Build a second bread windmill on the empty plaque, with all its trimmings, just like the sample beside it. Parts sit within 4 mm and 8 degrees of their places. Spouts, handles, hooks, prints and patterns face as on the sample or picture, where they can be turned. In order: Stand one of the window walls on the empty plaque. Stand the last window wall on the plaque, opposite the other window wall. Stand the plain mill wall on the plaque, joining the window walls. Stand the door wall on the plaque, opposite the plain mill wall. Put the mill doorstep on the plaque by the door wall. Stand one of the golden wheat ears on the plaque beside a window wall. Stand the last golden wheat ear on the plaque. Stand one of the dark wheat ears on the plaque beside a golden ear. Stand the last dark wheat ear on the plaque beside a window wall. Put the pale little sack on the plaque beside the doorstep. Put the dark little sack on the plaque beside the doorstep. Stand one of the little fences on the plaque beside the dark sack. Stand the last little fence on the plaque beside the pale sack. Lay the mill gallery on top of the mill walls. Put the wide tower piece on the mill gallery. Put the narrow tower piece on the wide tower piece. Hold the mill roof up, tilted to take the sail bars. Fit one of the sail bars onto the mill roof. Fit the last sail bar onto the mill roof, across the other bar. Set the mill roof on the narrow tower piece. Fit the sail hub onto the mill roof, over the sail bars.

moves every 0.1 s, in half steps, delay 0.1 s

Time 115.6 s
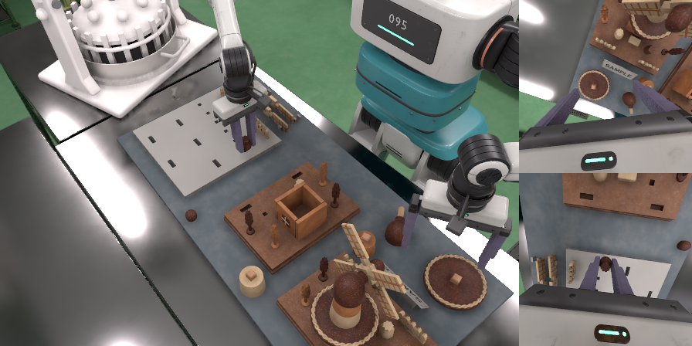C550 R478731460500600501419500441027e469644528 L575709367500600500407500536128e650649370

R524490401
R525498403
R524506401
R524512404
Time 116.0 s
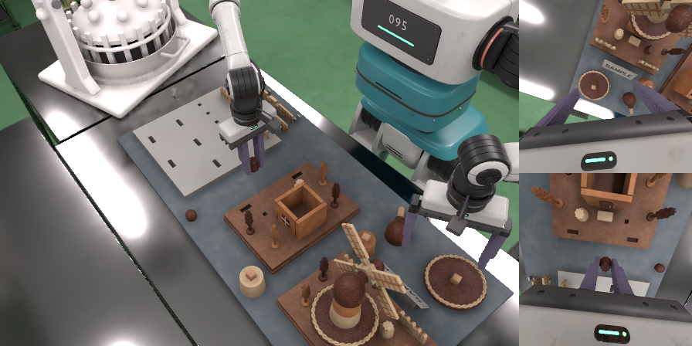C550 R484730438500600501419501441027e474646507 L575709367500600500407501536128e649649370

R521520410
R518528421
R512530449
R504528476
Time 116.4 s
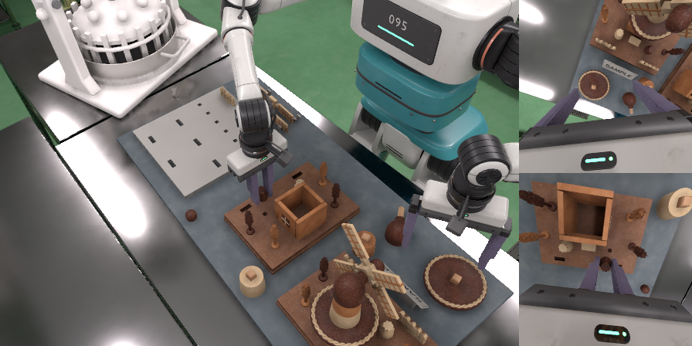C550 R489734419501600501419501441027e482652491 L575709367500600500407500536128e650649370

R500516493
R499504498
hold
R498500501
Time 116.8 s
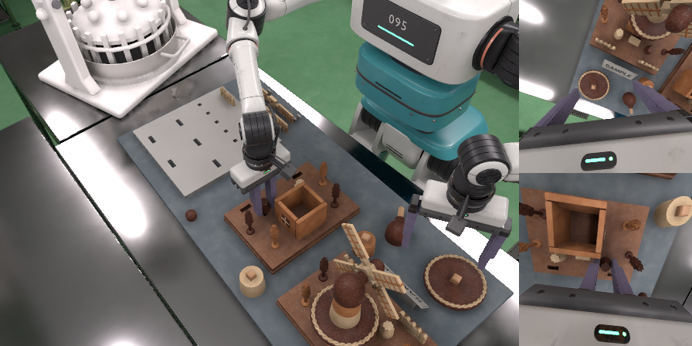C550 R489737418500600500419500441027e483653490 L575709367500600500407500536128e650649370

hold
hold
R500506500
R498510501499500498500
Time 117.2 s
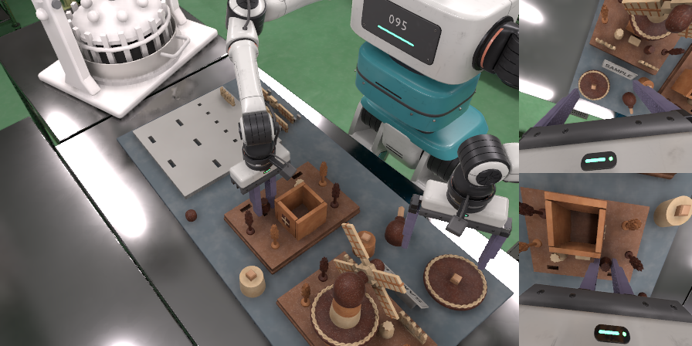C550 R489738418500600500419500441027e483653491 L575709367500600500407500536128e650649370

R498514501
R500516500
R500518500
R500518500
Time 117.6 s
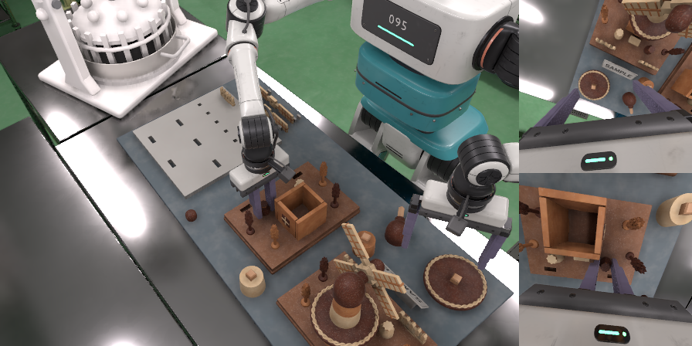C550 R488741418501600500419501441027e483655491 L575709367500600500407500536128e650649370

hold
hold
hold
R500500500
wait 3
R500502500500500500515
hold
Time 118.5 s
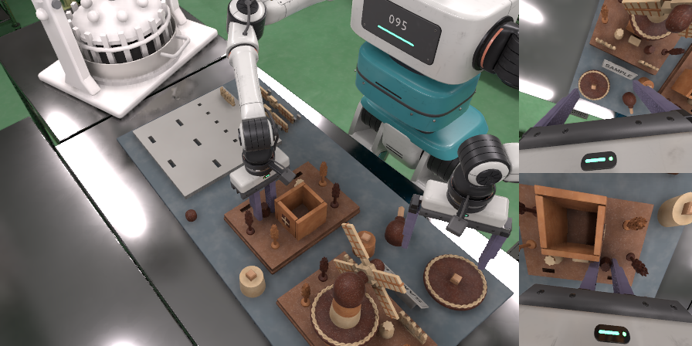C550 R488742418501600500419500441027e483656491 L575709367500600500407500536128e650649370

R500504500
hold
hold
hold
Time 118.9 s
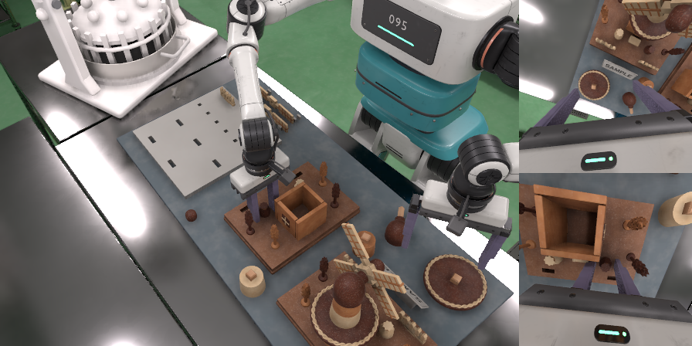C550 R488742418501600500419500441042e483656490 L575709367500600500407500536128e650649370

R500486500
R498468501
R499442506
R499428517500500500492
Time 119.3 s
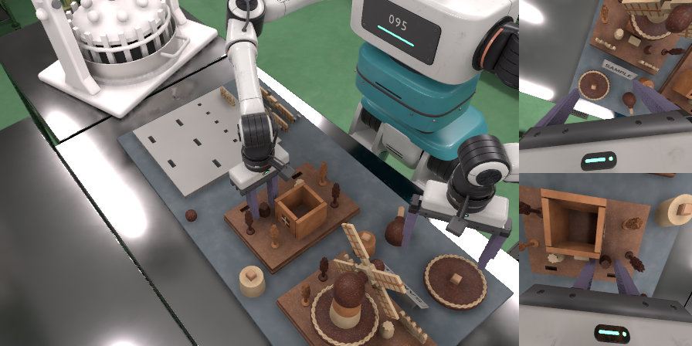C550 R488735418501600500419500441042e482652492 L575709367500600500407500536128e650649370

R498436549500502500500
R498456585
R496474605500502500500
R497486609502502499500
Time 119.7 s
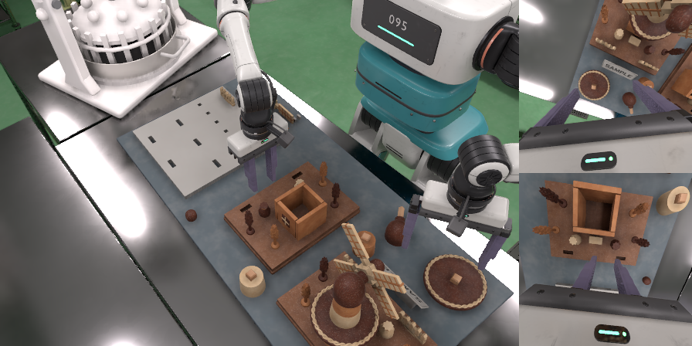C550 R488724434500600498419499442034e474644508 L575709367500600500407500536128e650649370

R497496609503502498500
R497500609503502498500
R498504611502504499500e487490599
R498508611
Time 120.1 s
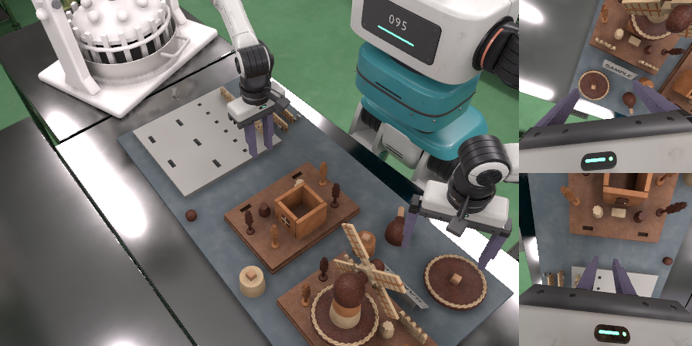C550 R487724458500600499418499443034e469642531 L575709367500600500407500536128e650649370

R497512609503502501500
R496518608504502500500
R497528599
R499536587502502499500
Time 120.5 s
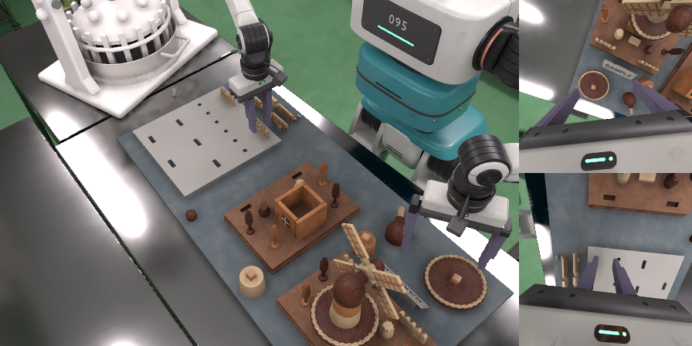C550 R487728481500600499417500444034e470645553 L575709367500600500407500536128e650649370

R500536559
R500528529
R499516510
hold
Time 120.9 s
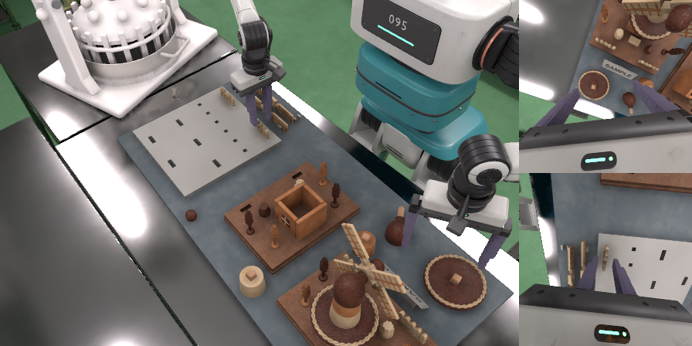C550 R486734490500600500416500445034e472648561 L575709367500600500407500536128e650649370

hold
R500500500
R499502498
R499508498
R500516500
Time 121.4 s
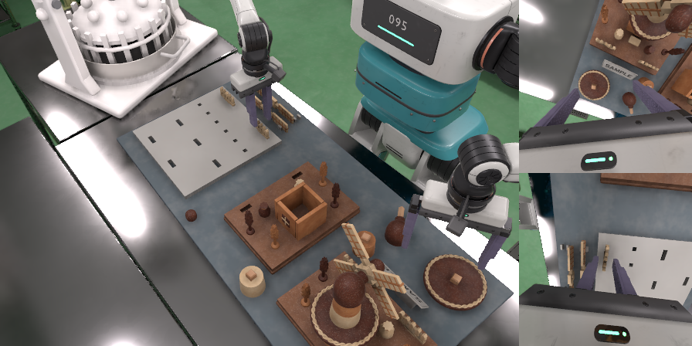C550 R486735490500600500416500445034e472649561 L575709367500600500407500536128e650649370

R500528500
R498538501
R500532500
R500520500
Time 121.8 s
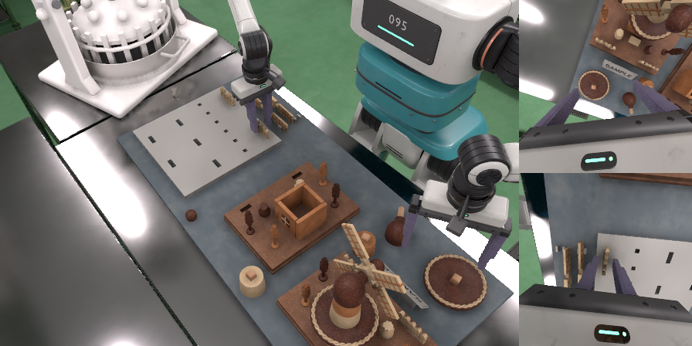C550 R486741490500600500416500445034e472651560 L575709367500600500407500536128e650649370

R500510500
Re500492496
hold
R500498500500500500474
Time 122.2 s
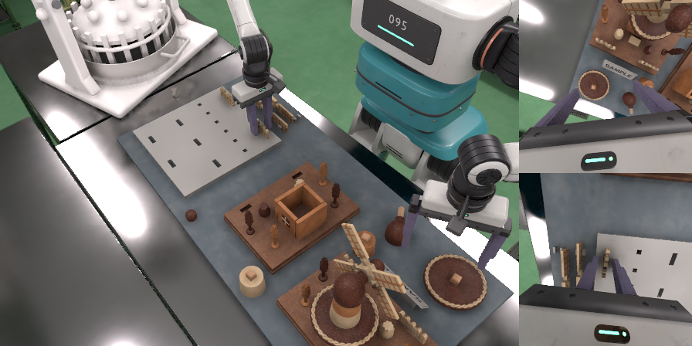C550 R486743490500600500416500445034e471651559 L575709367500600500407500536128e650649370

R500500500
hold
hold
hold
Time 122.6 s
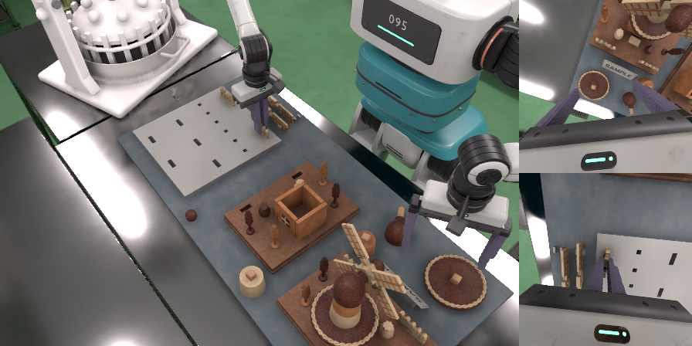C550 R486743490500600500416500445008e471651559 L575709367500600500407500536128e650649370

hold
R500500500500500500497
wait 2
R500486500
R501472497500502500500
R500460488500506500500
R496454476500512500500
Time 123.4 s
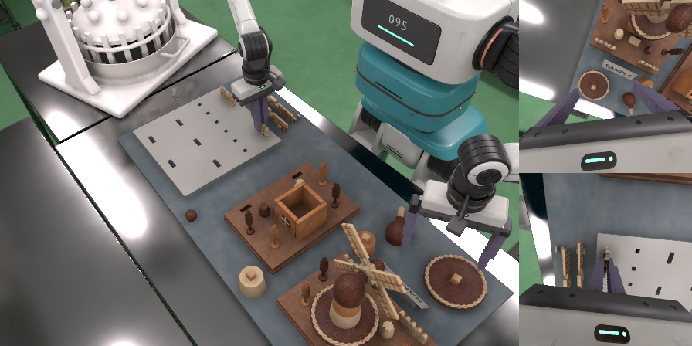C550 R486739489500600500416500446008e472649559 L575709367500600500407500536128e650649370

R495462463500524500500
R493474452500532500500
R491482446500536500500
R492486443500538500500
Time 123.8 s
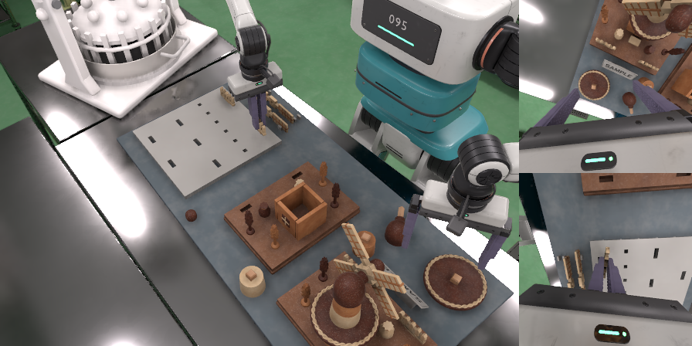C550 R485731480500600500407500463008e470646550 L575709367500600500407500536128e650649370

R494488442500538500500
R494490442500536500500
R492494443500536500500
R492496443500536500500
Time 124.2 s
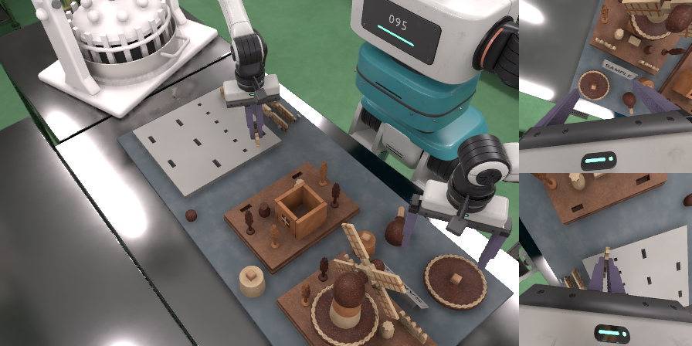C550 R483729468500600500400500491008e469645538 L575709367500600500407500536128e650649370

R492496443498536501500e503492446
R492498443498538501500
R492498443498538501500
R492500443500536500500
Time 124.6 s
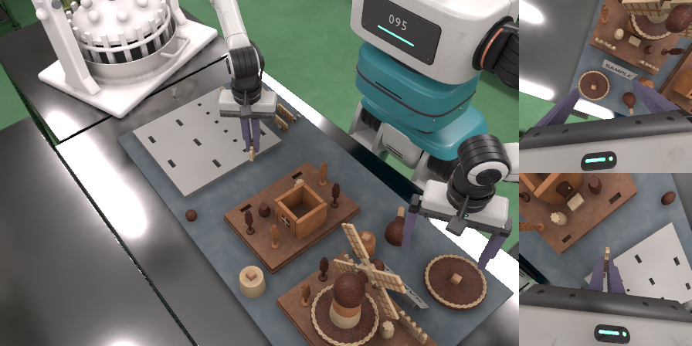C550 R482728455500600500402500520008e469644526 L575709367500600500407500536128e650649370

R492502443500536500500
R493502441498536501500
R493504441498536501500
R492506443498536501500
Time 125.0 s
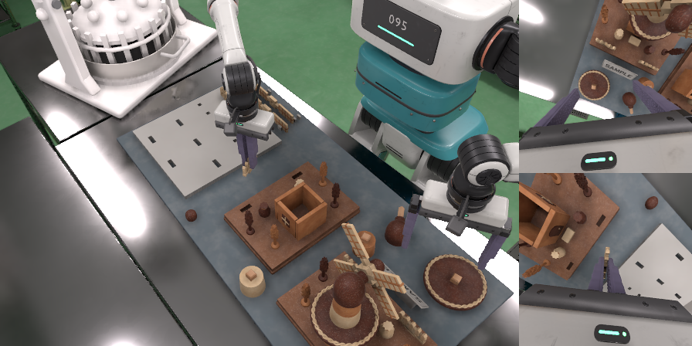C550 R480728442500600500412500547008e472645513 L575709367500600500407500536128e650649370

R492508443500536500500
R492512443500536500500
R493518445498536501500
R494522449498534501500
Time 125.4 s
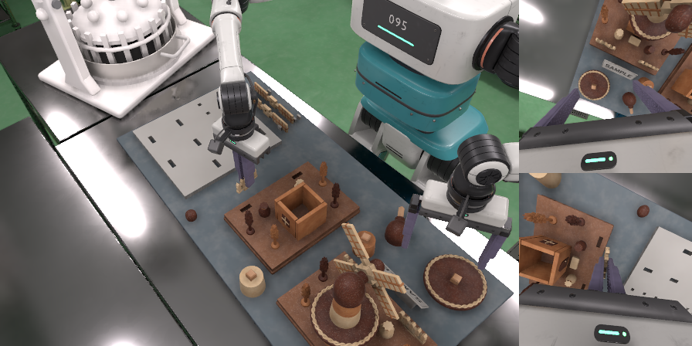C550 R478731430501600501428500569008e476648501 L575709367500600500407500536128e650649370

R495524463498524501500
R496524476498512501500
R498514489
hold
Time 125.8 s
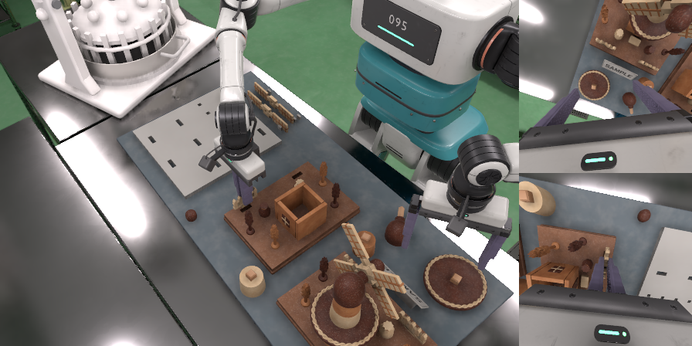C550 R477736422501600500440500580008e479652496 L575709367500600500407500536128e650649370

R500500500
hold
hold
R500504500
R500510500
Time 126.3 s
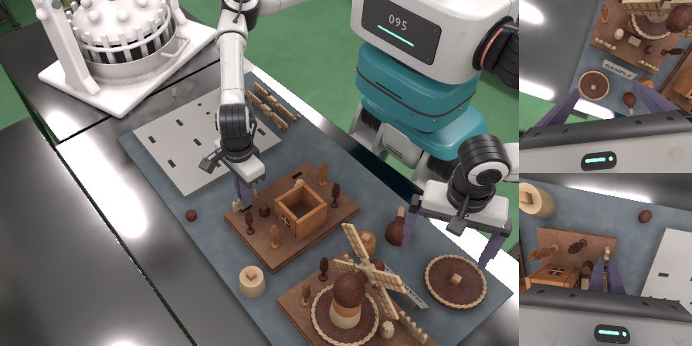C550 R477736422500600500439501580008e479652496 L575709367500600500407500536128e650649370

R498514501
R499514498
R500516500
R500518500
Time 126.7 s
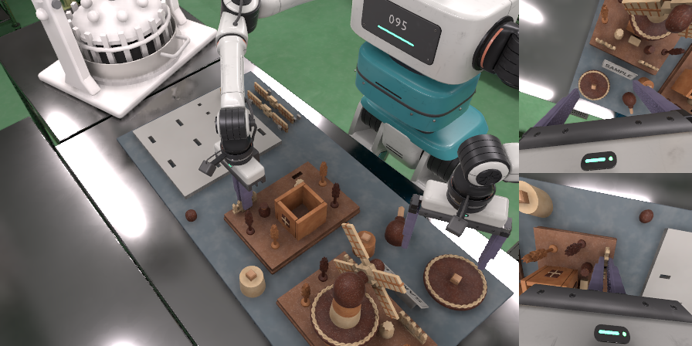C550 R477739422500600500439501580008e479654495 L575709367500600500407500536128e650649370

hold
R500506500
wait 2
R500500500
hold
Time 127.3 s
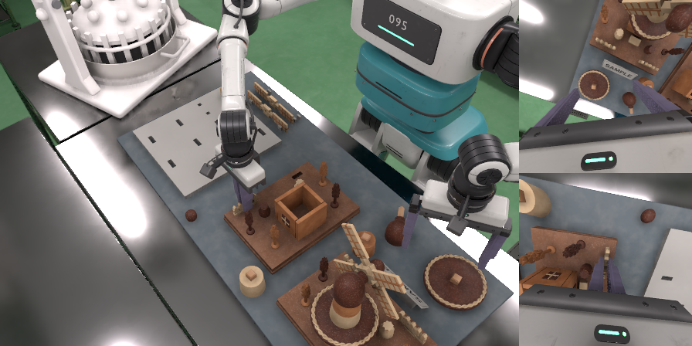C550 R477740422500600500439500580008e480654495 L575709367500600500407500536128e650649370

hold
hold
R500502500500500500515
R500504500
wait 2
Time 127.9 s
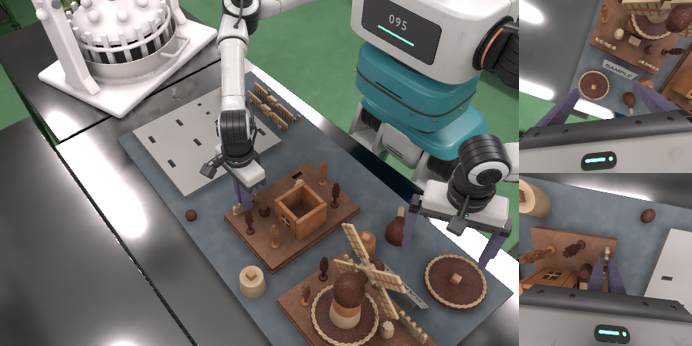C550 R477741422500600500439500580023e480654495 L575709367500600500407500536128e650649370

hold
hold
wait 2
R500486500
R499470503500500500510
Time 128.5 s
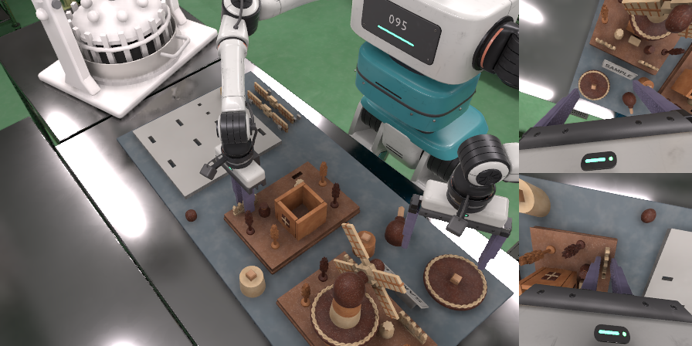C550 R477740422500600500439500580023e479654495 L575709367500600500407500536128e650649370

R496452517500496500500
R494442535502490499500
R491452556500480500500
R488472574500470500500
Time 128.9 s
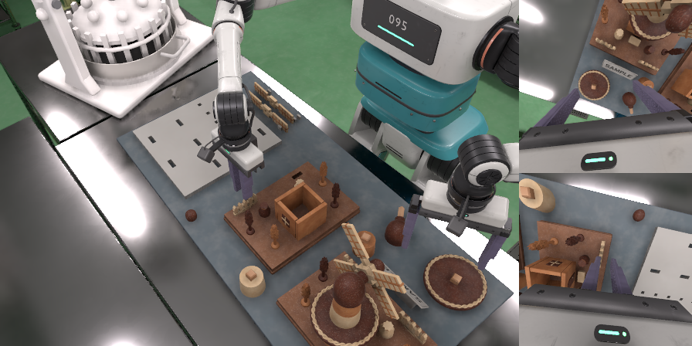C550 R476729430500600499433500574033e475647504 L575709367500600500407500536128e650649370

R487484580502464499500
R487488580502464499500
R489492579500464500500
R487494580502464499500
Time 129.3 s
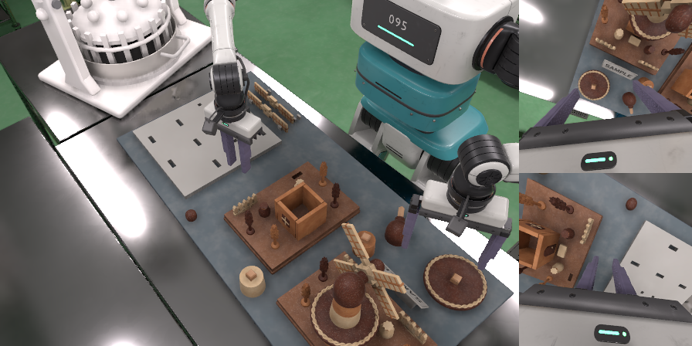C550 R473726447500600499415500553033e470645522 L575709367500600500407500536128e650649370

R487496580502464499500
R487496580502464499500
R487498580502464499500
R487498580500464500500e504496576
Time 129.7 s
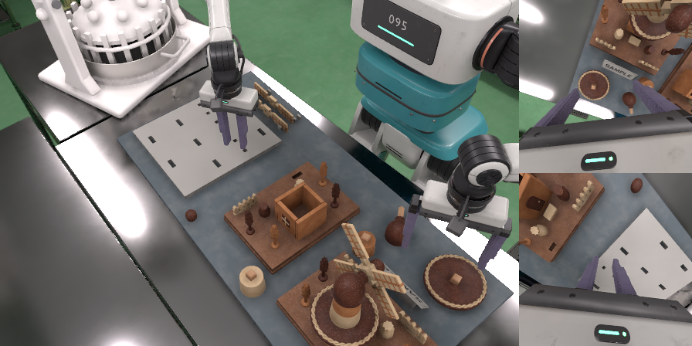C550 R470725465500600500404501528033e469645539 L575709367500600500407500536128e650649370

R487500580501464502500
R487500580503464501500
R487502580502464499500
R486504578500464500500
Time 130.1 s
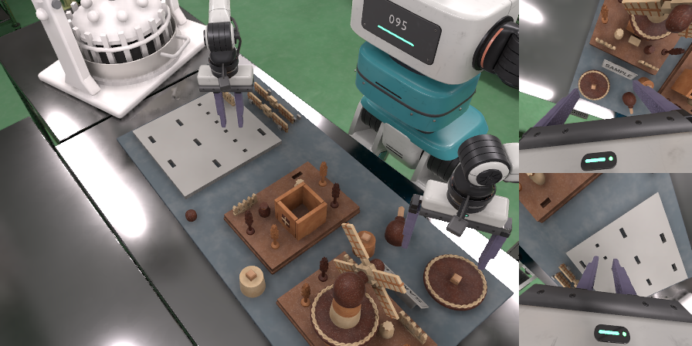C550 R468725482500600500400500500033e471646557 L575709367500600500407500536128e650649370

R487504580502464499500
R489504579502464499500
R488506577500464500500
R486508578501464502500
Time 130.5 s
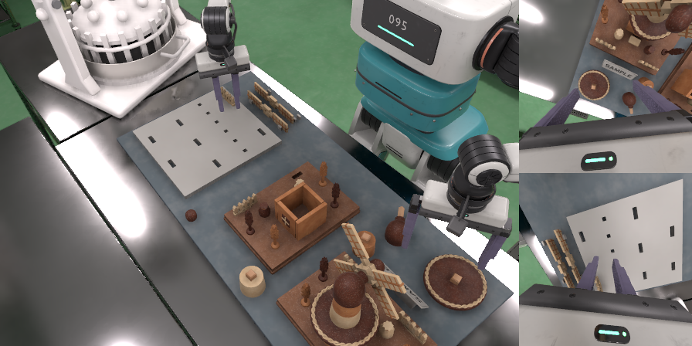C550 R465726500500600499404500473033e478649574 L575709367500600500407500536128e650649370

R487512580503464501500
R487514580502464499500
R487518575500468500500
R490522569501472502500
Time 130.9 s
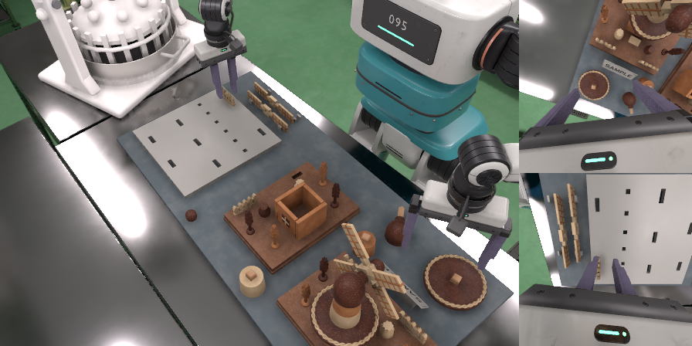C550 R462729517500600499414500449033e487654588 L575709367500600500407500536128e650649370

R494526549503480501500
R494524528
R496514512500498500500
hold
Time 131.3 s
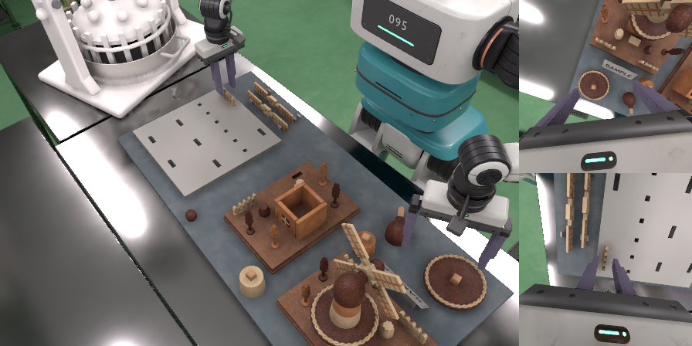C550 R461734525500600500419500441033e492655592 L575709367500600500407500536128e650649370

hold
hold
R502508499
R502516499
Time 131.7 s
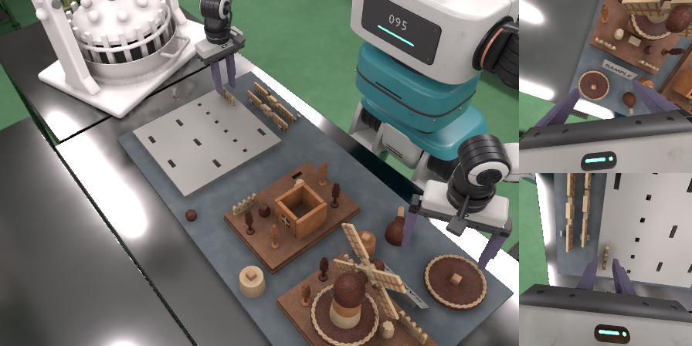C550 R461735525500600500419500441033e492655592 L575709367500600500407500536128e650649370

R500528500
R499536498
R500532500
R500522500
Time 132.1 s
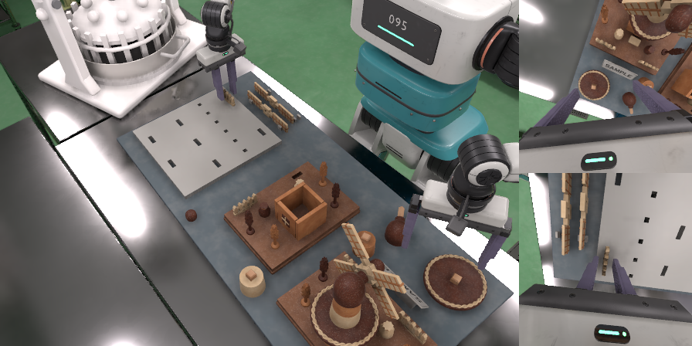C550 R461741525500600500420500441033e491656591 L575709367500600500407500536128e650649370

R500510500
hold
hold
R500500500500500500474
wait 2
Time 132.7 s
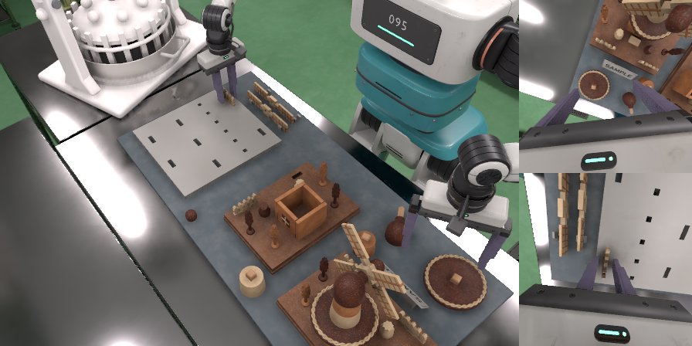C550 R461743525500600500419500441032e490656591 L575709367500600500407500536128e650649370

hold
hold
hold
hold
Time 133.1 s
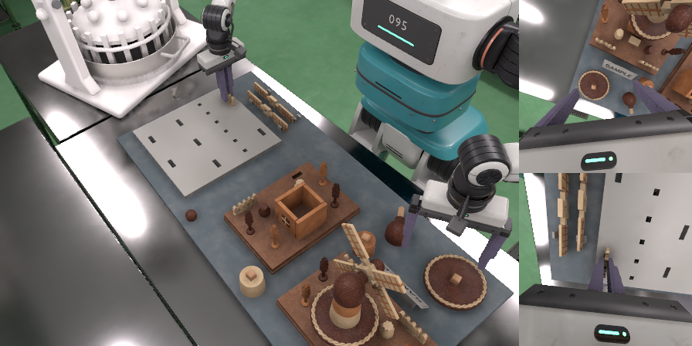C550 R461743525500600500419500441008e490656591 L575709367500600500407500536128e650649370

hold
R500488500
R502474499500502500500
R505462490500504500500
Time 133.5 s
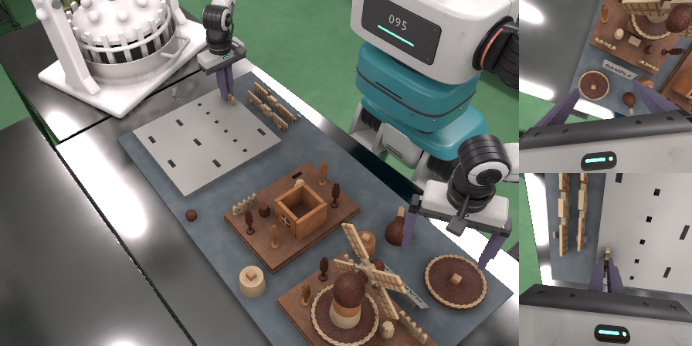C550 R461741524500600500419500441008e491656591 L575709367500600500407500536128e650649370

R513456480500508500500
R524462460500518500500
R532472446500530500500
R537480440502536499500e467482460
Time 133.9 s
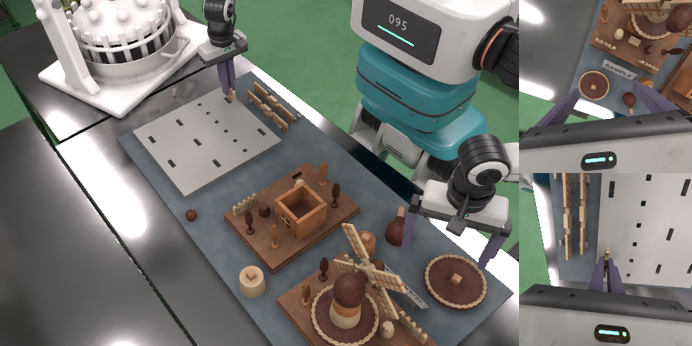C550 R465732518500600500413500450008e487654588 L575709367500600500407500536128e650649370

R540486441501536497500e465478453
R537490440499536498500
R537490440500536500500
R539492439500536500500
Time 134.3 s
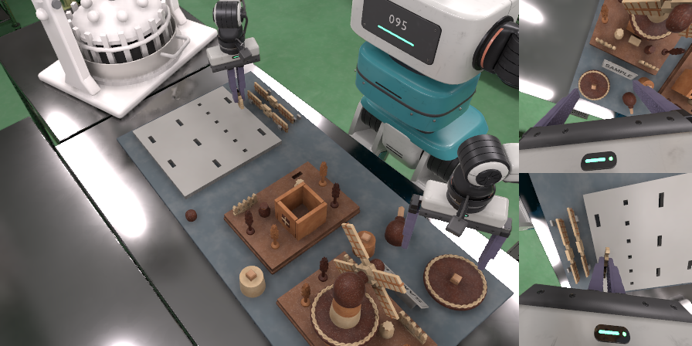C550 R473729505500600500403500476008e479650577 L575709367500600500407500536128e650649370

R539494439500536500500
R539496439497536499500
R537498440497538499500e476484437
R537498440499538498500
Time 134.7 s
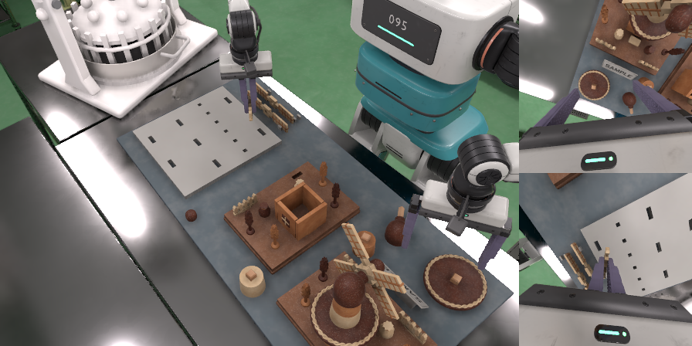C550 R482728491500600500400500503008e473647563 L575709367500600500407500536128e650649370

R539498439500536500500
R539500439500536500500
R536500438500536500500
R537502440499536498500
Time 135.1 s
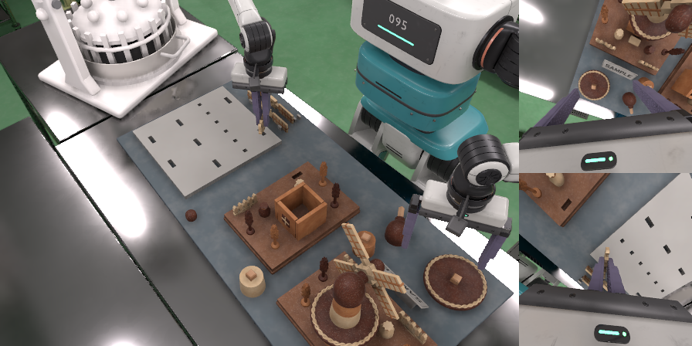C550 R490728478500600501405500530008e469645546 L575709367500600500407500536128e650648370

R537504440497536499500
R537504440498536501500e500496426
R537506440500536500500e505492423
R537508440500536500500
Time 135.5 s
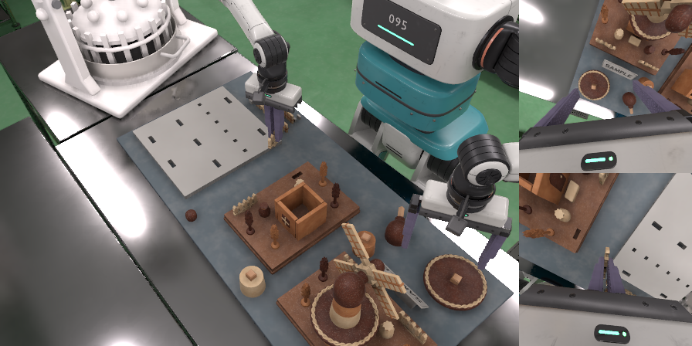C550 R499729464500600500417500555008e469645529 L575709367500600500407501536128e650649370

R537512440500536500500
R537516440497534499500
R534522445497530499500
R524524460500520500500
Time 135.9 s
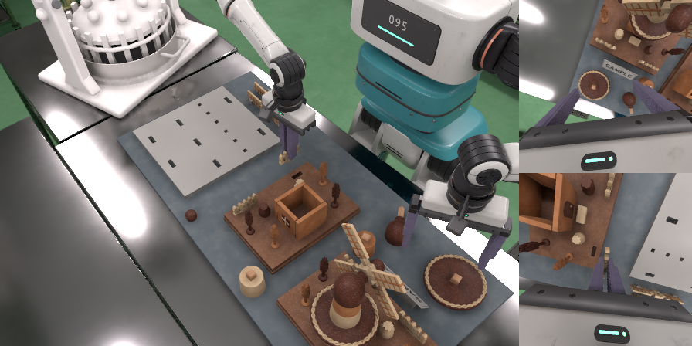C550 R507732451500600500434500575008e472647513 L575709367500600500407500536128e649649370

R515522479500510500500
R506514491
hold
hold
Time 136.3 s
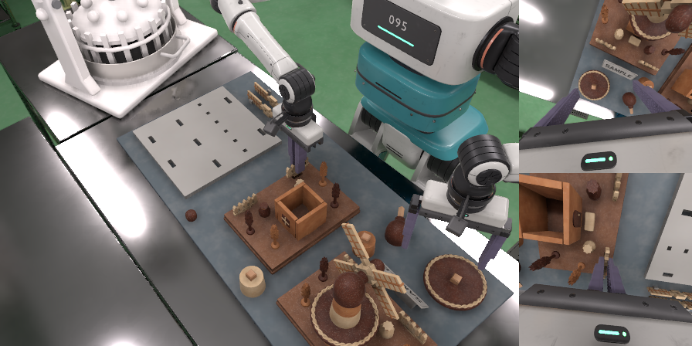C550 R510736447500600500440500580008e473649509 L575709367500600500407500536128e649649370

hold
R498504501
R497510499
R497514499
R500516500
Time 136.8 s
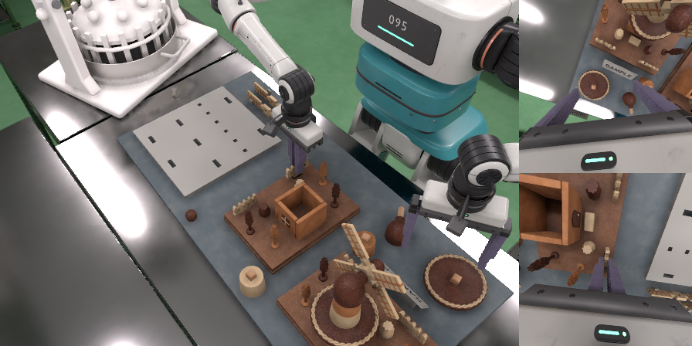C550 R509737447500600500439500580008e473650509 L575709367500600500407500536128e650649370

R501516502
R500516500
R500510500
hold
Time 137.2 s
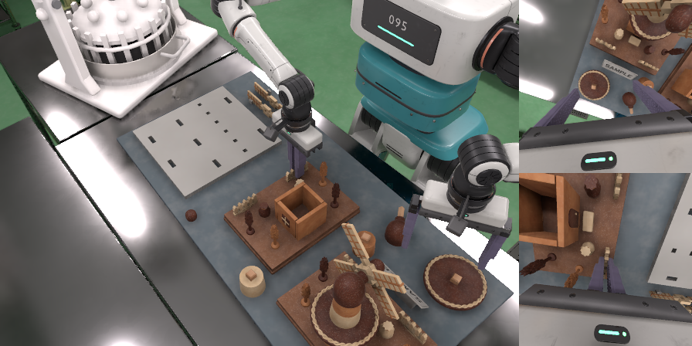C550 R509740447500600500439500580008e473651509 L575709367500600500407500536128e650649370

hold
R500500500500500500500
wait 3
R500502500500500500515
hold
R500504500
hold
